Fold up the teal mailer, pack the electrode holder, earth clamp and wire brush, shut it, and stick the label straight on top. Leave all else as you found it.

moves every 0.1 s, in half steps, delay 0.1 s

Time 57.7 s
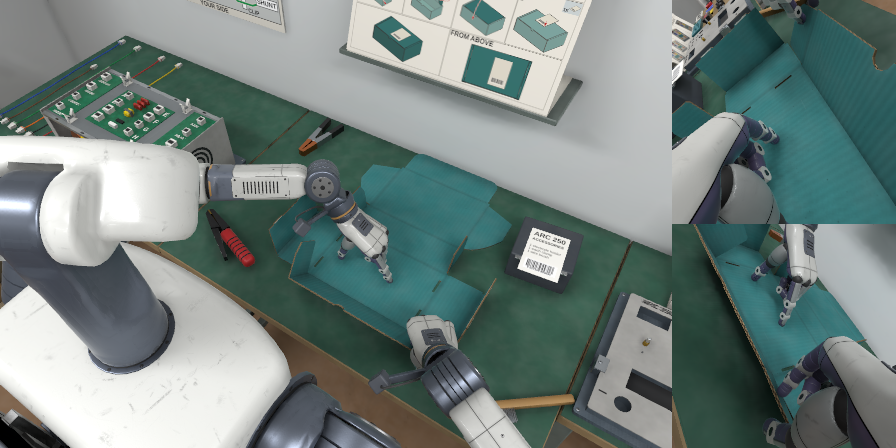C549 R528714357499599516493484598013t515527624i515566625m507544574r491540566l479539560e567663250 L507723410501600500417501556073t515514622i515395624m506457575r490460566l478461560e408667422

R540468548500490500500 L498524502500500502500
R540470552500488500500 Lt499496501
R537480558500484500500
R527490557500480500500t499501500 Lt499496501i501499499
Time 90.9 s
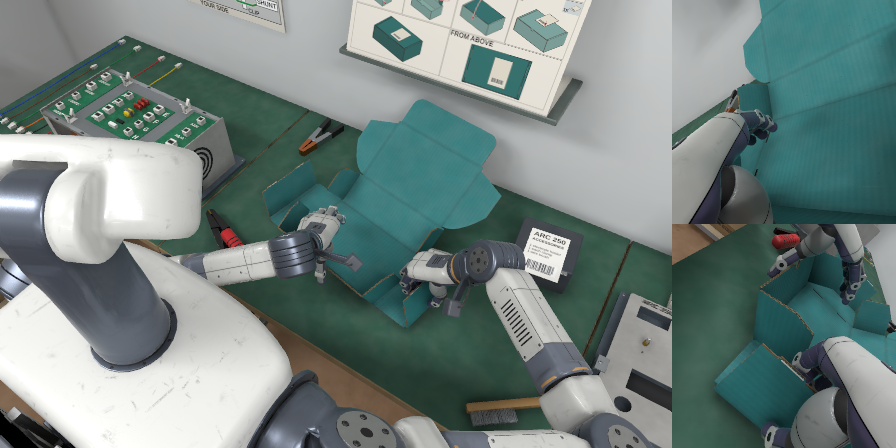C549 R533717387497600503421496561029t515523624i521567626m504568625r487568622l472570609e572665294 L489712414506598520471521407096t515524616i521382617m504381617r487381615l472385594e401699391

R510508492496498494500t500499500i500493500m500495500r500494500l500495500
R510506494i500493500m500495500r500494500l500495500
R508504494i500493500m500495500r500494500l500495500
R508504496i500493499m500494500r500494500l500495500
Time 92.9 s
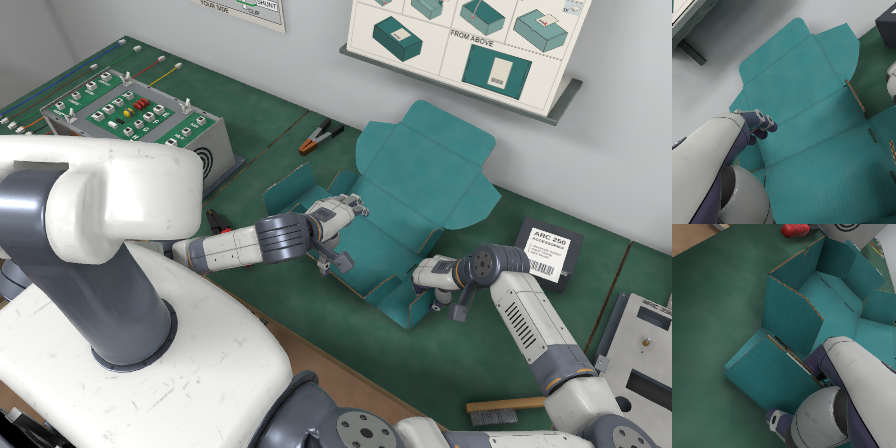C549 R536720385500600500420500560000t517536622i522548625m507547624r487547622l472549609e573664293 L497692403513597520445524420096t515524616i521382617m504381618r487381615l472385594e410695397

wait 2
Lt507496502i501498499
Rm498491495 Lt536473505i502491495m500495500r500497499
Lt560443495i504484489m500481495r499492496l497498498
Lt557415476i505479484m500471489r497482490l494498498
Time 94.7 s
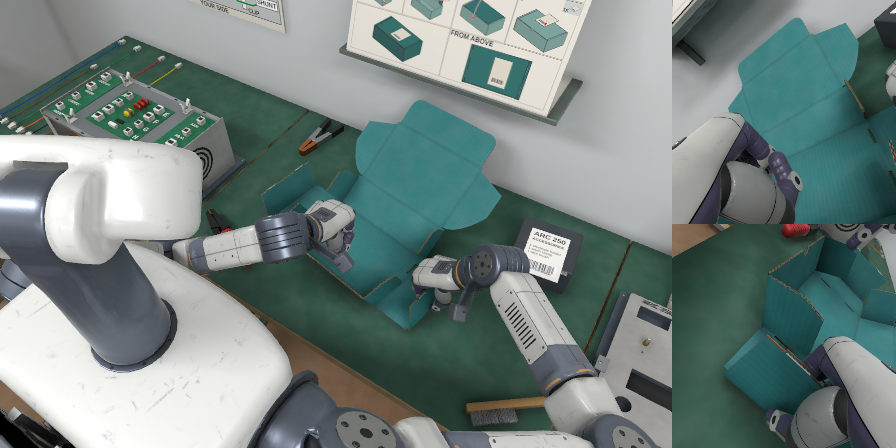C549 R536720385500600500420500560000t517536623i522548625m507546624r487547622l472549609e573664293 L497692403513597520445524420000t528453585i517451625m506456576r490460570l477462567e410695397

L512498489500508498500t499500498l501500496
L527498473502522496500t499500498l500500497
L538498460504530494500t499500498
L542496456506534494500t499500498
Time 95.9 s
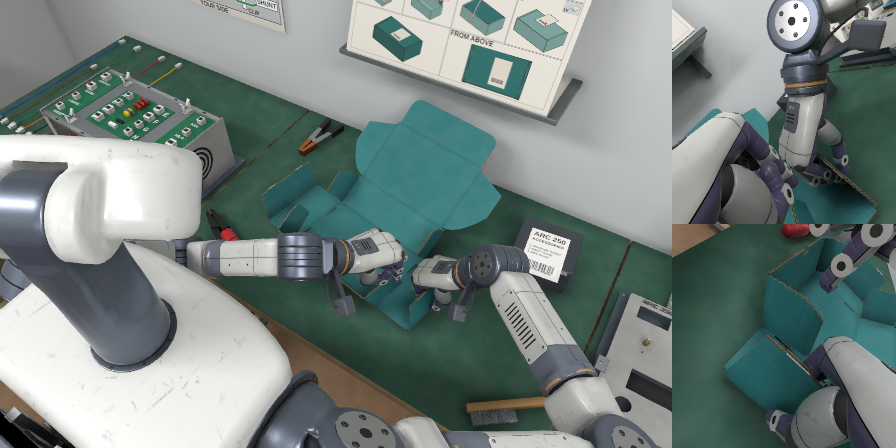C549 R536720385500600500420500560000t517536623i522548625m506546624r487547622l472549609e573664293 L520693381531594514414534463000t521456581i517452625m506457574r490460566l478461560e417694398

L523534481
L508516494500504500500
hold
hold
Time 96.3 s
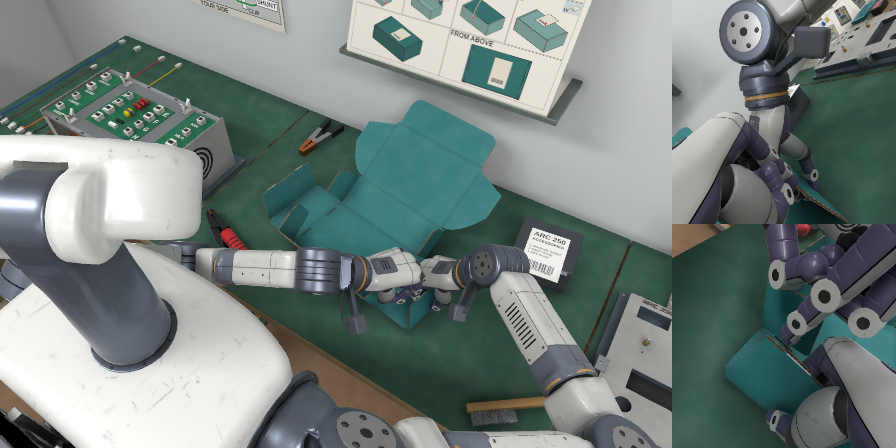C549 R536720385500600500420500560000t516536623i522548625m504546623r487547622l472549609e573664293 L527699376533594511411534471000t521456581i517452625m506457574r490460566l478461560e419695396

Rm502489493 L498496502
L493472512500508504500
R502502498 L485450525500518508500e498458552
R512502493500496500500 L478462535500526510500e483448565
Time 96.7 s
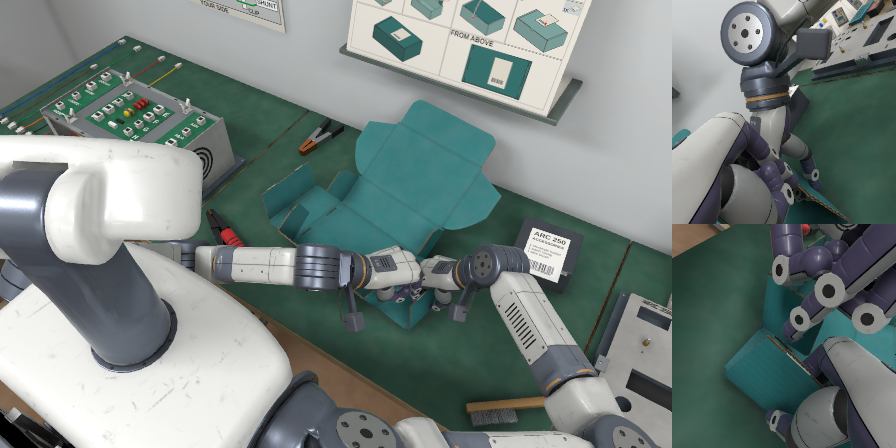C549 R536720385500600500420500560000t516536623i522548625m504546623r487547622l472549609e573664293 L526697377532594510409533474000t521456581i517452625m506457574r490460566l478461560e419694398

R523500485500492500500t500528487 L474484541501532512500e467448562
R531498481500492500500 L472498545501536516500
R533498478500490500500 L472498547501536516500
R531500479498490500500 L472500545501536514500
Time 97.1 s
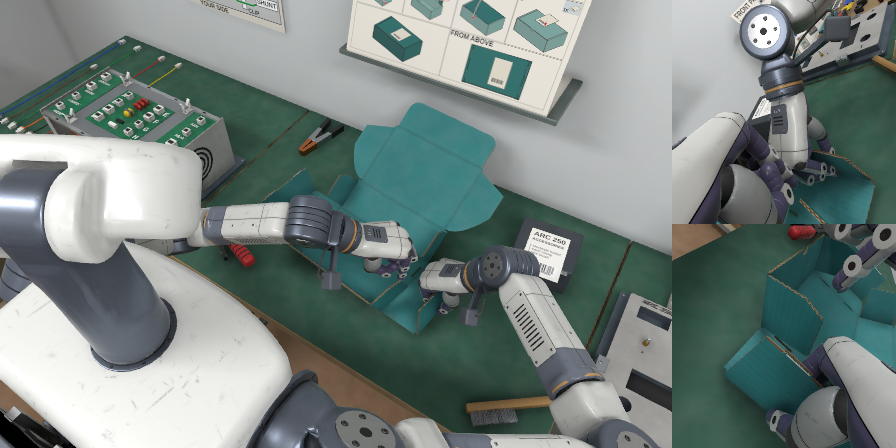C549 R540720382500600500418500557000t516536623i522548625m504546623r487547622l472549609e574663291 L520692385525597505403525495000t521456581i517452625m506457574r490460566l478461560e414682411

R531500481498490500500 L472500545501536514500
R531500481500490500500m502488492 L470500545501536514500
R529500481500490500500 L472500545501536514500
R531500479500490500500 L472500543501536514500
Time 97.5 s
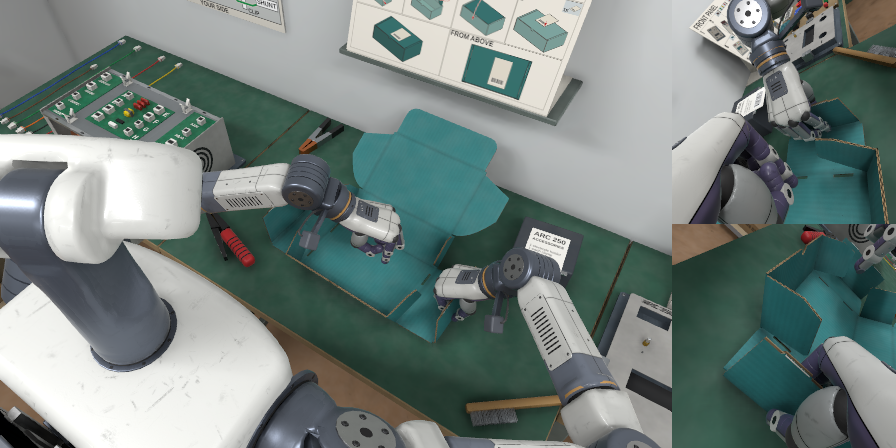C549 R547720378500600500414500550000t516536623i522548625m504546623r487547622l472549609e575662288 L514692395515599501403515521000t521456581i517452625m506457574r490460566l478461560e407672419

R529498481500490500500 L472500543501536516500
R518500489 L472500543501534516500
R506500496 L474500541503532514500
L483500525502522508500
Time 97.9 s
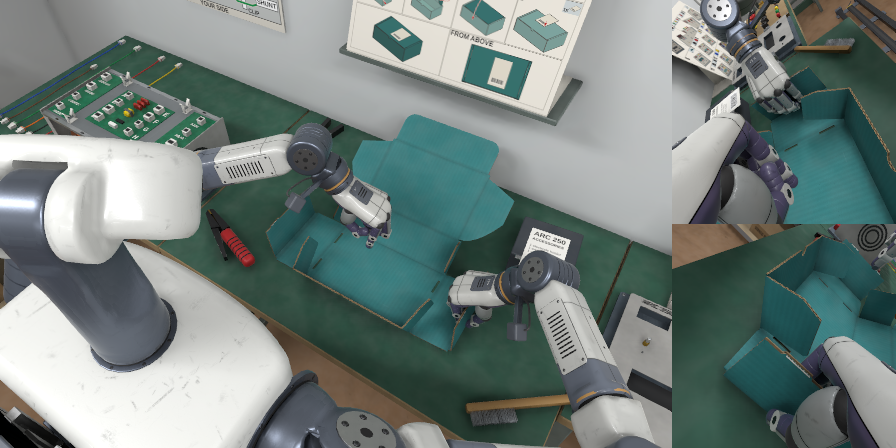C549 R552719374500600501411500545000t516536623i522548625m504546623r487547622l472549609e575661286 L508692404504600499411504546000t521456581i517452625m506457574r490460566l478461560e407665423

hold
Rm502487491
hold
hold
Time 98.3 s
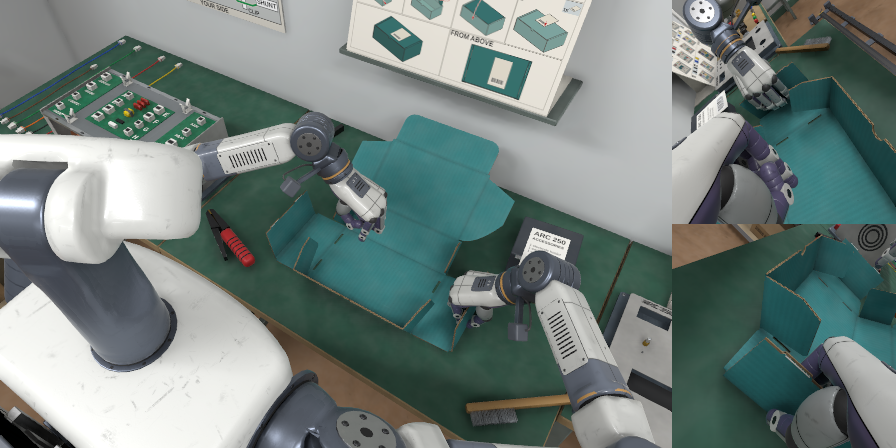C549 R552719374500600500411500545000t516536623i522548625m504546623r487547622l472549609e575661286 L505692407501600500416501554000t521456581i517452625m506457574r490460566l478461560e407663424

Lt499500508i498491503
Lt498507527i497472504
Lt495530542i497455502
Lt495553534i499456499l501500500
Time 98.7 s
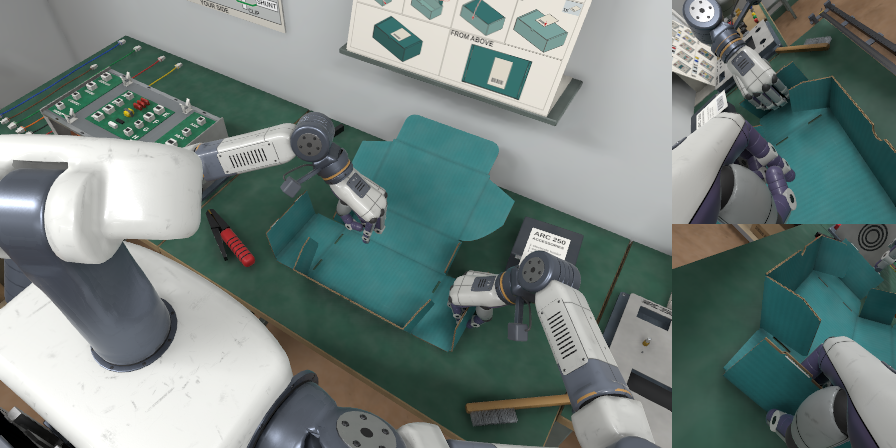C549 R552719374500600500411500545000t516536623i522548625m504546623r487547622l472549609e575661286 L505692407501600500416501554000t520458597i515438628m506457574r490460566l478461560e407663424

Lt496549517i500464495
Rt499528488 Lt499529502
Lt500511499
Lt500505499
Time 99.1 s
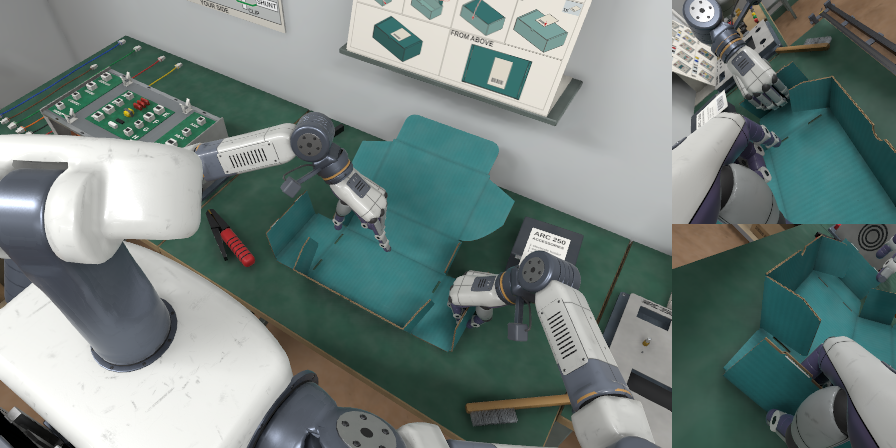C549 R552719374500600500411500545000t516535623i522548625m504546623r487547622l472549609e575661286 L505692407501600500416501554066t516509624i515398625m506457574r490460566l478461560e407663424

hold
hold
Rt499516494i498487494m501493495 L502546506
Rt500502500i500499500m500499500 L504588510500500502500
Rt500498500i501502501m500502500r500502500l500502500 L504600508
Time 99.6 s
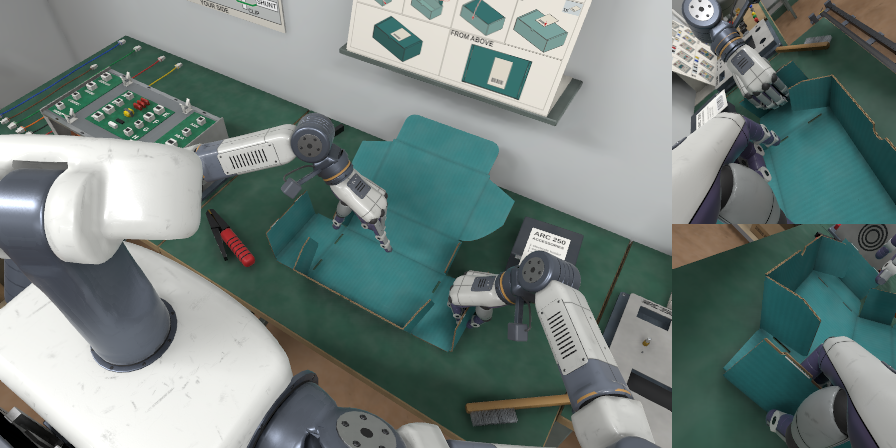C549 R552719374500600500411500545000t516535623i521548625m504546623r487547622l472549609e575661286 L505695408501600500416500554071t515513623i515397624m506457574r490460566l478461560e407665423

R500496502t500496500i501503501m500504500r500505500l500504500 L504586504
R498470502t500492500i501511500m499514500r500514500l500511500 L500576500
R496440504t499485500i500522499m500519501r500517500l499519501 L500566500
R494418504500508500500t499489500i500519499r500513500l500513500 L500552500
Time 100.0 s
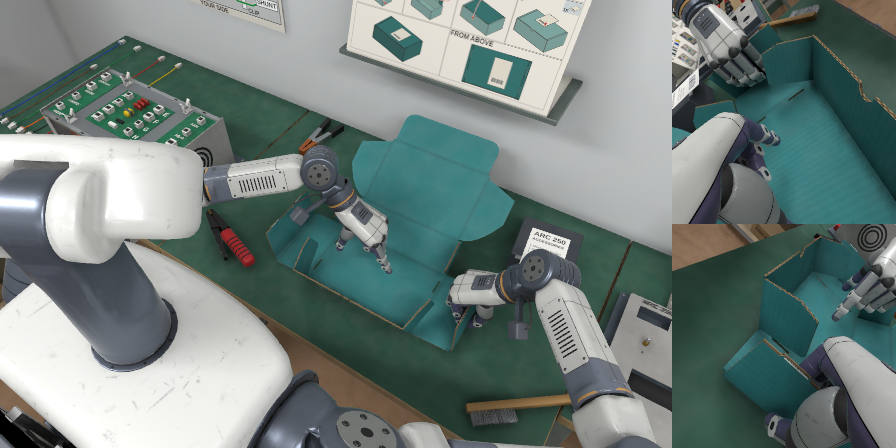C549 R552717374500600500411500545006t516531623i521551626m504551623r487552622l472554609e576660286 L506715409499600500416500554071t515513623i515397624m506457574r490460566l478461560e407672419

R490410506500518502500t499498501i499511500m501509502r500509500l500508500e514464489 L500538500
R484408507502526504500t500504501r500506500l501505499e513462483 L500528500
R476416507504530506500m500502501r500504500 L498526500
R454448504504532508500i500499500m500501500 L498526500t499498500i500497499
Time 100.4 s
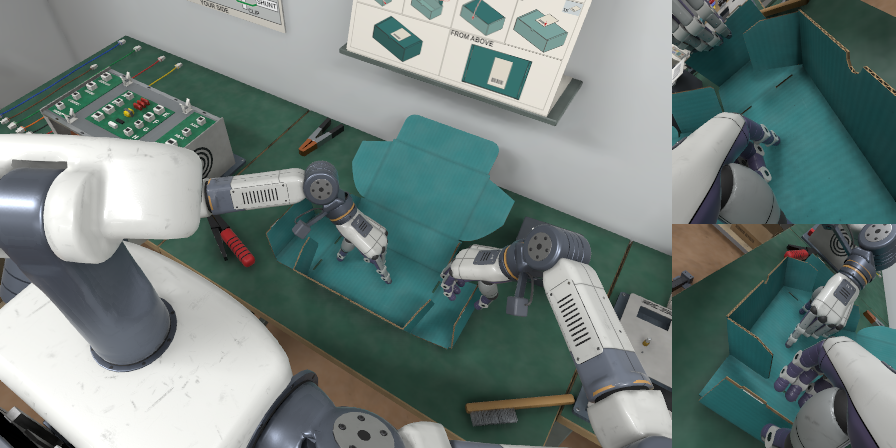C549 R550698376499600501416498555031t515523624i521569625m504567625r487567622l472568609e578653284 L506723409500600500416500554072t516514623i515396624m506457574r490460566l478461560e407675417

R436486505506534510500l500501500 Lt500497501i501497499
R428522505506532510500 Lt500497501
R436544503506528508500 Lt500496502i501497499
R456560504504522506500
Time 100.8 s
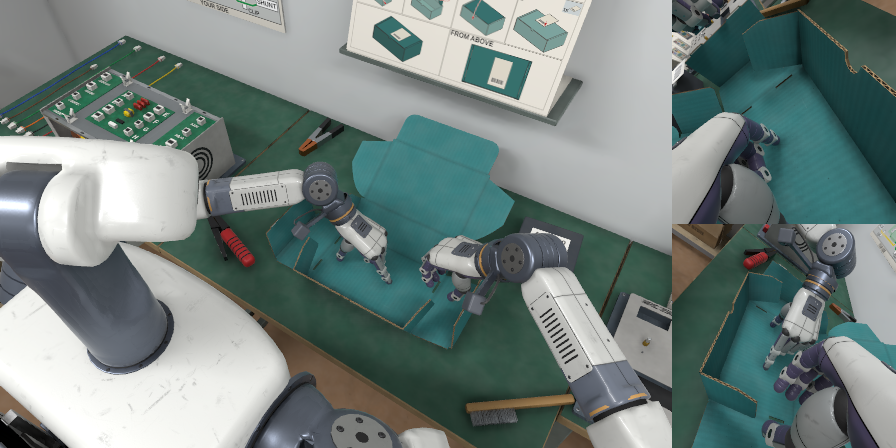C549 R537693376494600507432491573028t515525625i521568625m504568626r487569622l472571609e578652279 L506723409501600500416501554073t515514622i515396624m506457574r490460566l478461560e407675417

R476564507502516502500 Li501496499
R477542523502502502500 Lt499496501
R468516538504488502500 Lt499495501
R458504536502480502500 Lt499495502i501496499
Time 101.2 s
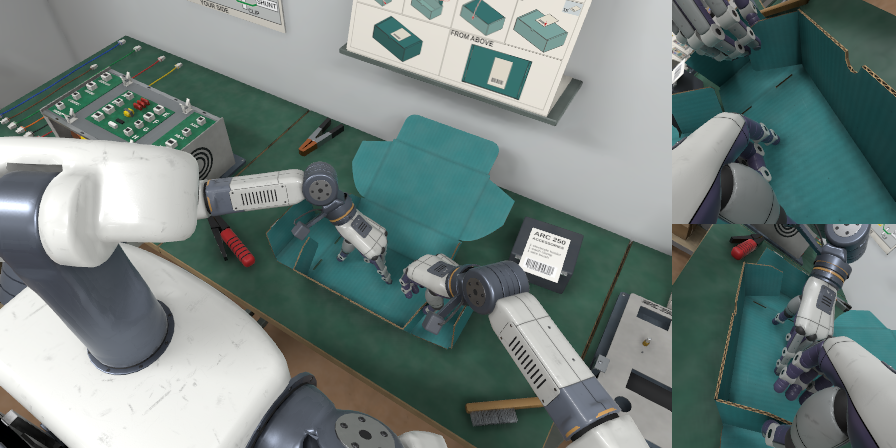C549 R529704378493599510441488580029t515525625i521568625m504568626r487569622l472571609e576658279 L506723409501600500416501554072t515514622i515395624m506457574r490460566l478461560e407675417

R449506522500476502500
R448510508500478500500e494510536 Li501496499
R450512498500480500500
R455514490500484500500
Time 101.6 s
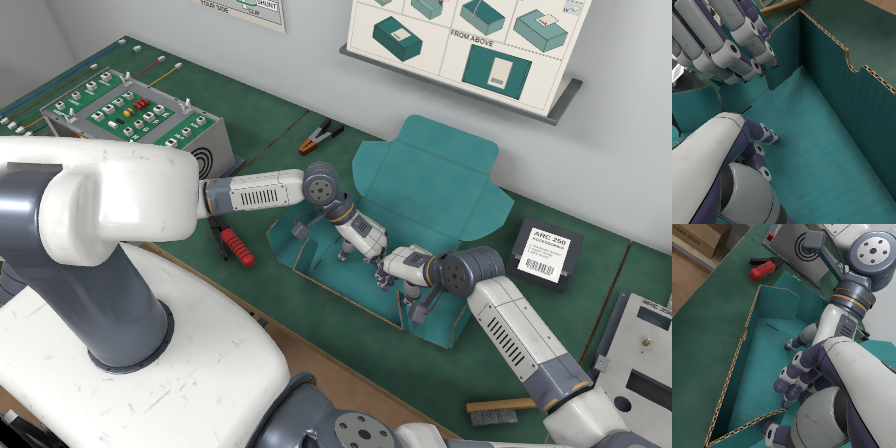C549 R518705382491599509429487569029t515524625i521568625m504568626r487569622l472571609e574662289 L506723409501600500416500554072t515513623i515395624m506457574r490460566l478461560e407675417

R461518484500486502500t500502500
R471518483t500502499 Lt499494502i501496499
R481516485
R490512490
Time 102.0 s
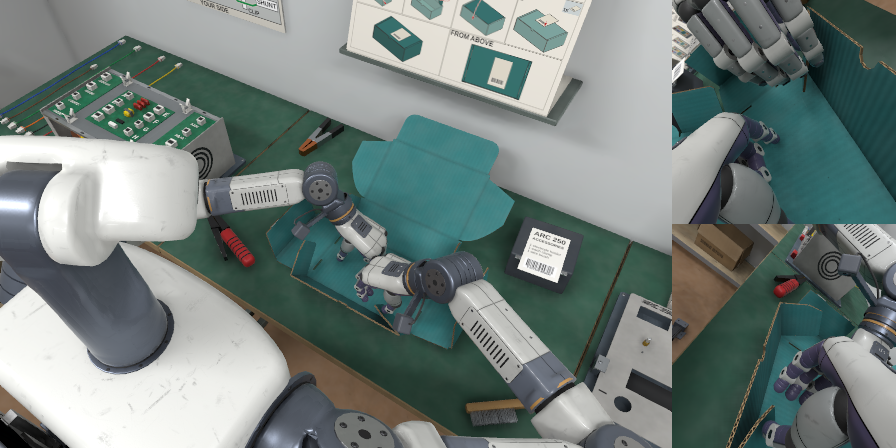C549 R510708379490599509422486562029t515525625i521568625m504568626r487569622l472571609e573664290 L506723409501600500416500554072t515513623i515394624m506457574r490460566l478461560e407675417

hold
hold
R506496504498498500500
R518464507 Lt499494502
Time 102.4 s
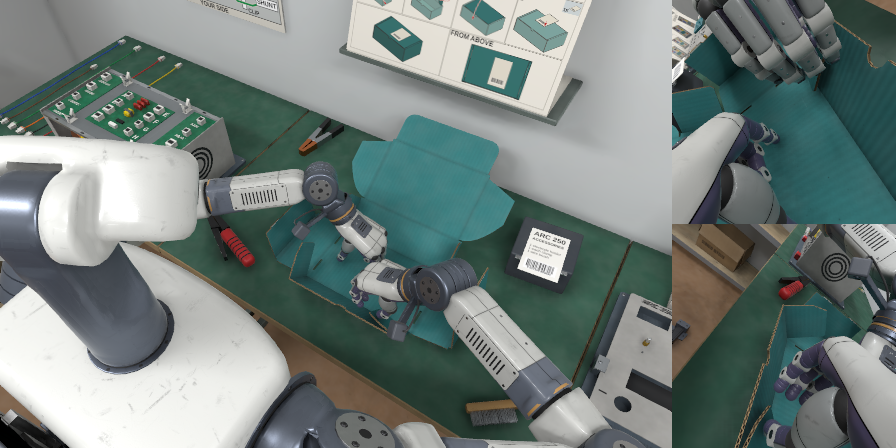C549 R508709378490599509423486562028t514526624i521568625m504568626r487569622l472571609e573665289 L506723409501600500416500554072t515513623i515394624m506457574r490460566l478461560e407675417

R533432511500496500500t501500501
R549424516500496498500
R561436521498496494500 Li500496498
R573452531496498490500t500499500 Lt498493501
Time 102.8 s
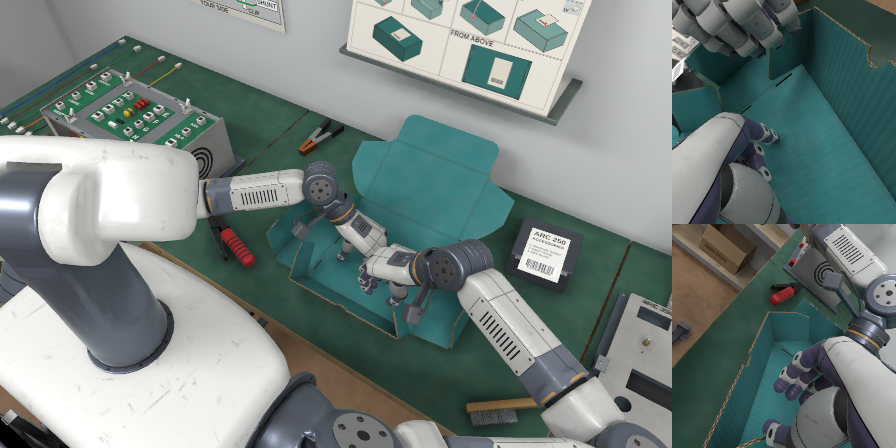C549 R514698379490599508421487560028t515526624i521568625m504568626r487569622l472571609e575660290 L506723409500600501416500554072t515513623i515394624m506457574r490460566l478461560e407675417

R582470536493500486500
R586478538493500484500
R580482534495500486500 Lt499492502
R553488524498500492500
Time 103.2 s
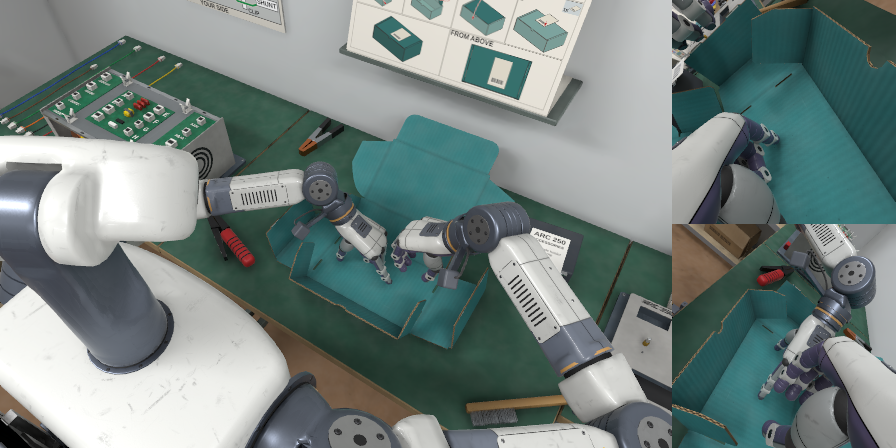C549 R530690385500600505419497559028t515525624i521568625m504568626r487569622l472571609e577653295 L506723409500600500416500554072t515513622i515395624m506457574r490460566l478461560e407675417

hold
hold
Li501495498
Lt499491503
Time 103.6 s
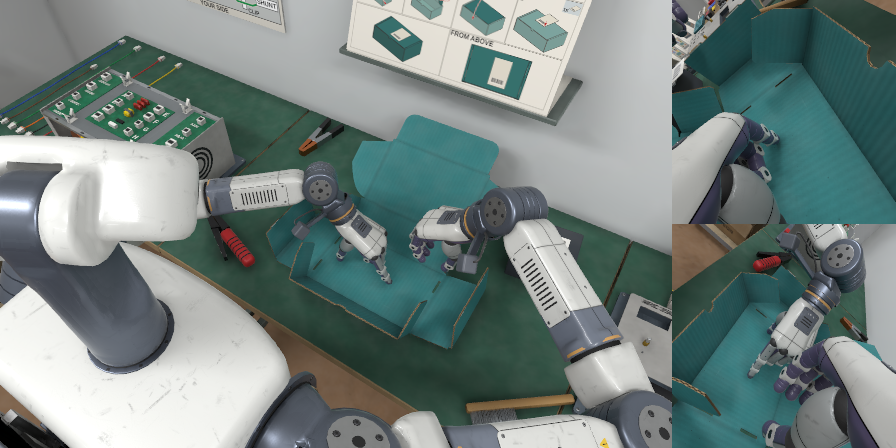C549 R537688388503600504419500559029t515525624i521568625m504568626r487569622l472571609e577652297 L506723409501600500416500554072t515513622i515395624m506457574r490460566l478461560e407675417

hold
R506504504
R506506506
R506506506
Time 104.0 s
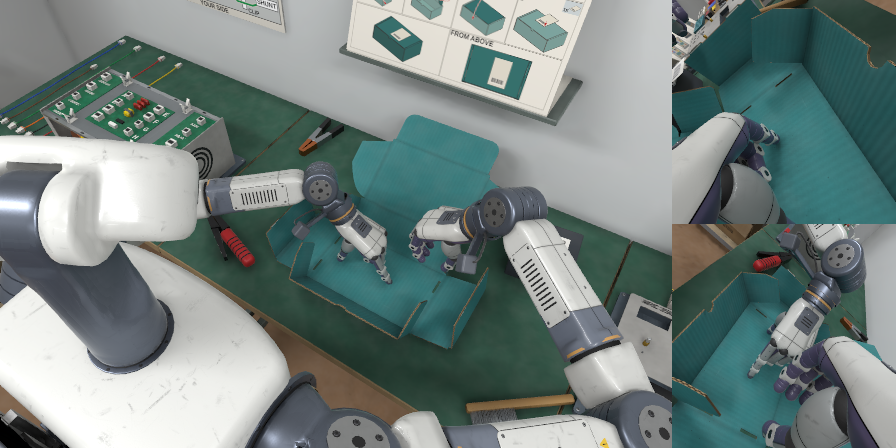C549 R537688388503600504419500559029t515525624i521568625m504568626r487569622l472571609e577652297 L506723409500600500416500554072t515513623i515395624m506457574r490460566l478461560e407675417

hold
hold
Lt499491502
Rt500499500i500502500m500499499
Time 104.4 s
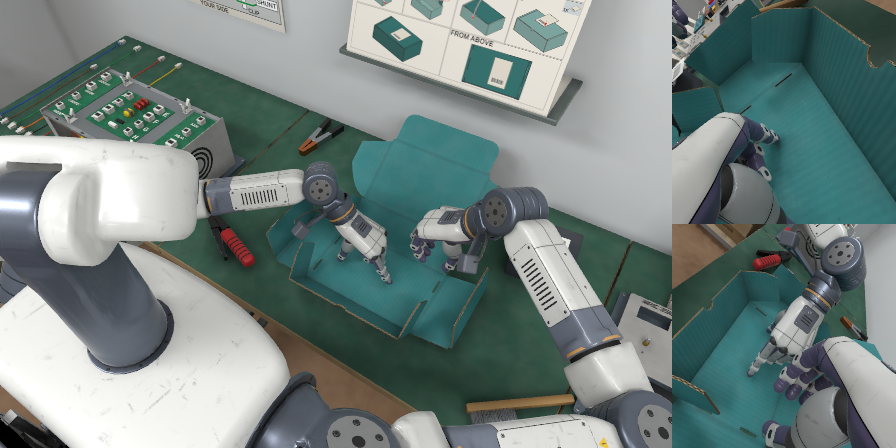C549 R537688388503600504419500559029t515525624i521568625m504568626r487569622l472571609e577652297 L506723409500600501416500554072t515513623i515395624m506457574r490460566l478461560e407675417

Rt500490502i499512502m500489492r500494497l500498500
Rt500477502i497525502m501478476r501480484l503484494
Rt500470499i495529499m502479462r502471463l506471479 Lt499491503
Rt500472497i495525496m502486463r502479455l506471461
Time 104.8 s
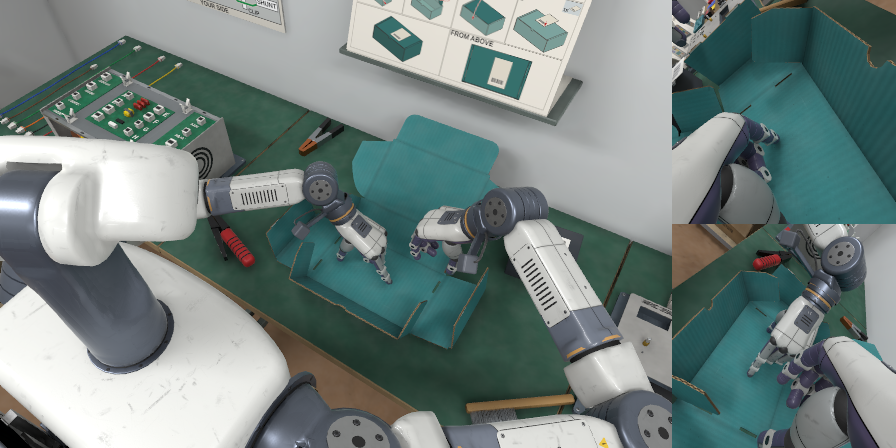C549 R537688388503600504419500559044t515510627i519586628m505552610r488555613l474561606e577652297 L506723409500600501416500554072t515513623i515394624m506457574r490460566l478461560e407675417

Rm501495475r502491465l503484458
Ri499507498m500498490r501499483l501496472
Rm500499494l500501488
Rm500501496r500500495l500501497 Lt499491502
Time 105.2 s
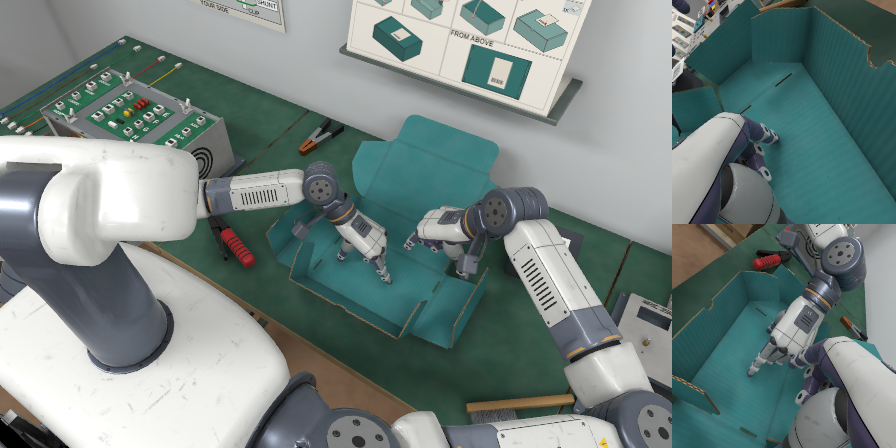C549 R537688388503600504419500559071t515488623i515605624m506543578r490540571l479539562e577652297 L506723409500600501416500554072t515512623i515394624m506457574r490460566l478461560e407675417

R504504504t500510501i500495501
R511508512t500517502i500489502r500501496e502492506
R515512519500500500500t500515501i500487501e500496510
R519512521t500512500i500486500 Lt499490503
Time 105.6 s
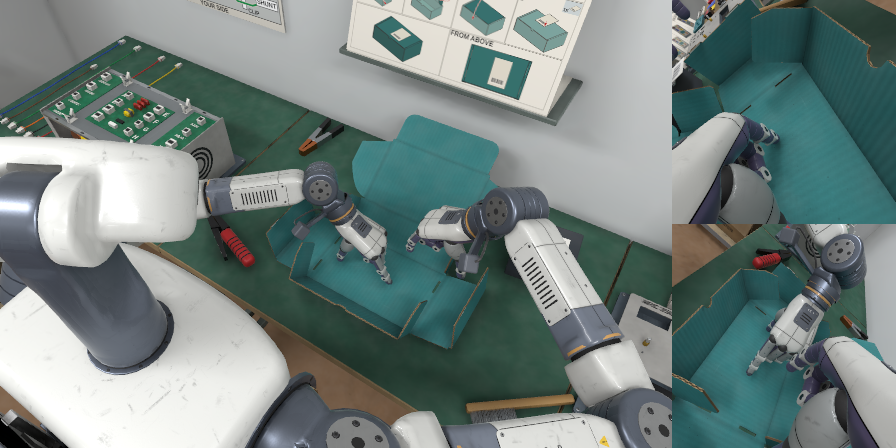C549 R538689389503600504420500559056t515500625i515598625m506544574r490540566l479539560e577651297 L506723409500600501416500554072t515513623i515394624m506457574r490460566l478461560e407675417

R519514521t500511500i500489500 Li501496498
R519514521t500513500i500488500
R519514521500500498500t500513500i500487500
R519514521t500510500i500488500
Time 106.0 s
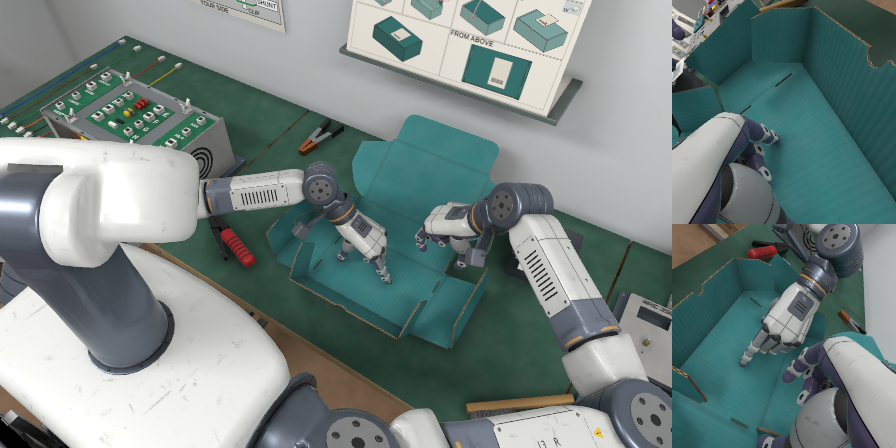C549 R541691393503600504419500559034t515514625i515582625m506544574r490540566l479539560e577652300 L506723409500600501416500554071t515512623i515395624m506457574r490460566l478461560e407675417

R519514521502500500500t500509500i500488500
R519514521t500498500i500499500
R519516521t501508498i501490498m500500498r500500499l500500498 Li501495497
R517518519t500503500i499496500m501500500r499500500l500500499
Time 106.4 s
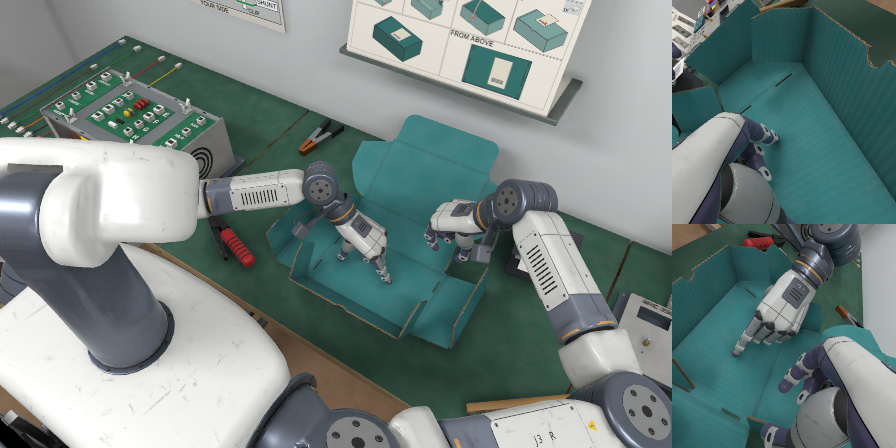C549 R545693397504600505419500559022t515521625i515572625m506544574r490540566l479539560e576653303 L506723409500600501416500554071t515512623i515395624m506457574r490460566l478461560e407675417

R515520519t501511498i501489498m500500499r500500499 Li501494497
R515522519500502498500t502521494i503480494m500500497r500500497l500500498 Li501494497
R515522517t500504499i500496499m499500500r500500501l501500500
R513524515500500500500t499494502i498508502m500500502l500500501 Li501493497
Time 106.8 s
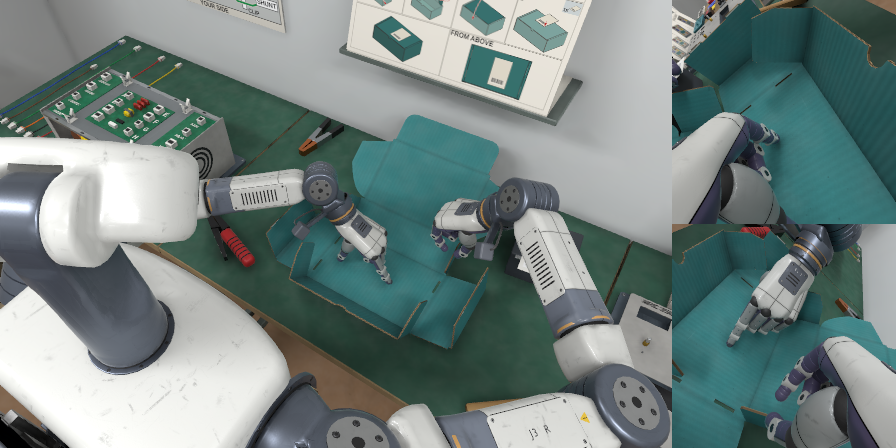C549 R548697401505600505420501560000t516537621i518555622m506544572r490540564l478540558e575655306 L506723409500600501416500554071t515512623i515394624m506457574r490460566l478461560e407675417

R511524516i497514504m500500502r500500502
R511524516m500500501 Li501493496
R513526515
R511526516
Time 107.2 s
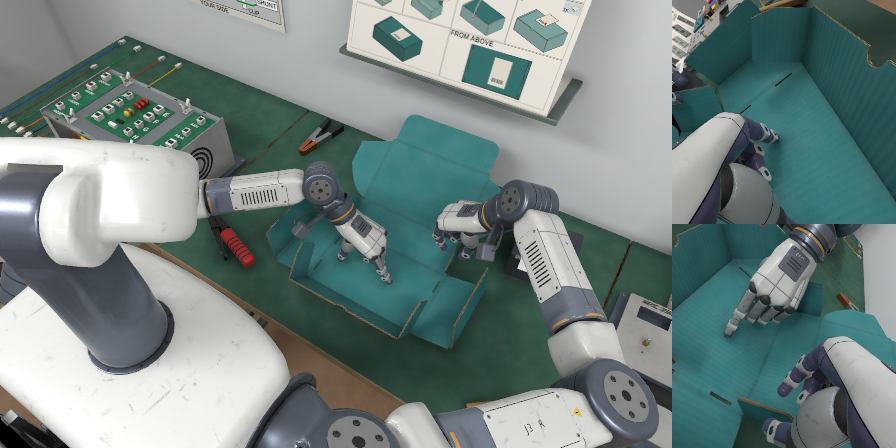C549 R550702403505600505420501560014t515527625i515567625m506544574r490540566l478539560e573656308 L506723409500600501416500554071t515512623i515394623m506457574r490460566l478461560e407675417

R509524514 Li501493496
R508516510 Lt499491502
Li500492496
hold
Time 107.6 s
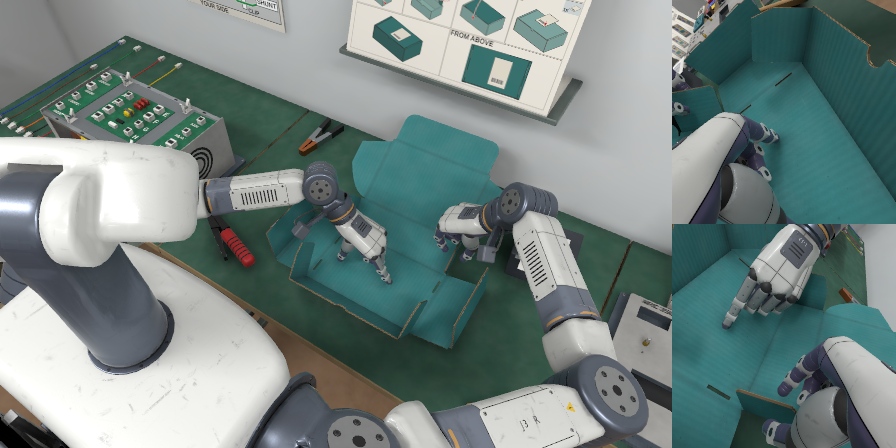C549 R551705405505600505420501560014t515526625i515567625m506544574r490540566l478539560e572658310 L506723409500600501416500554072t515512623i515394623m506457574r490460566l478461560e407675417

hold
Rt500507500i500496500
hold
Ri500495500
Rt500505500i500495500
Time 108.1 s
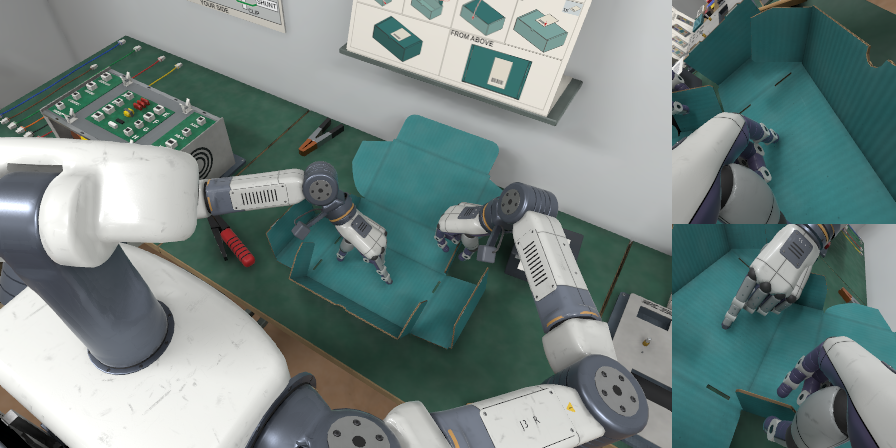C549 R551705405505600505420501560009t515531625i515565625m506544574r490540566l478539560e572658310 L506723409500600501416499554072t515512623i515393623m506457574r490460566l478461560e407675417

Rt500505500i500495500 Li501492496
Rt500505500i501495500 Li501492496
Rt500505500i501495500 Lt500492502i501492496
Rt500505500i501495500 Lt499493502
